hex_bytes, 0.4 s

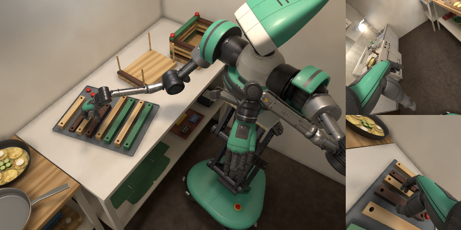R -436 1167 944, 0 100 1, -94 0 35, 43, tips 15 18 124, 24 76 125, 7 76 125, -10 40 66, -22 38 59. L 160 793 480, 1 100 -1, 31 0 95, 96, tips 15 12 123, 21 -106 124, 4 -106 125, -13 -107 122, -28 -104 102. Base. Camera 1244, -2 77 63, 100 3 0

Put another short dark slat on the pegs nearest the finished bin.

6777E792180080081D8D5800800800800800800800800800800800800800800800800800800800800800000800800800800800800800800800800800800800800800800800800
